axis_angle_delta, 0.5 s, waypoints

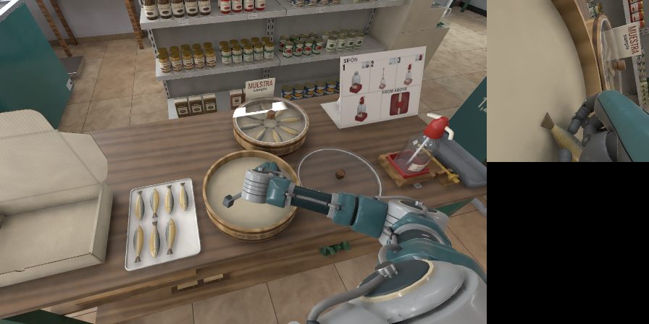R 472 -337 850, -14 -50 -85, 97 -26 -1, 11, tips 17 29 106, 17 65 108, 6 45 63, -10 43 56, -22 42 51. Base. Camera 121 -41 1498, 58 -30 -76, -47 -88 0

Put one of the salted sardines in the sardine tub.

position: 0.1 -0.1 -0.4; rotation: -0.90 -0.43 0.10 0.1; gripper: 0.0; thumb: 0.0 0.2 -0.1; index: 0.1 -0.4 -0.1; middle: 0.0 -0.1 0.2; ring: 0.0 0.0 0.1; little: 0.1 -0.1 0.2
base: 0.0 0.0 0.0
